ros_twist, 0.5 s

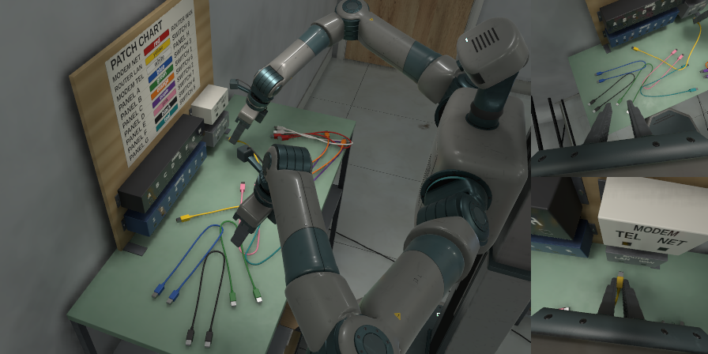R 715 -186 75, 42 -1 -91, -1 -100 0, 14. L 474 335 262, 36 -10 -93, -27 -96 0, 36. Base. Camera 211 977 1054, 24 -70 -67, -94 -34 2

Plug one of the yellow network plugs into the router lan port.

right_twist: {linear: {x: 0.013, y: 0.000, z: 0.000}, angular: {x: 0.00, y: 0.00, z: 0.00}}
right_gripper: {position: 0.000}
left_twist: {linear: {x: 0.000, y: 0.000, z: 0.000}, angular: {x: 0.00, y: 0.00, z: 0.00}}
left_gripper: {position: 0.036}
cmd_vel: {linear: {x: 0.000, y: 0.000}, angular: {z: 0.000}}
